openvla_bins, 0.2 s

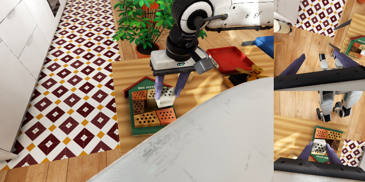R 103 10 459, 0 62 78, -99 13 -10, 57. L -350 -30 222, 0 62 79, 83 -44 34, 128. Base. Head -34 52. Camera 1268, 0 -62 -79

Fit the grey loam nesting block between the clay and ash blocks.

129 131 132 128 128 128 94 128 128 128 128 128 128 255 128 128 128 128 128
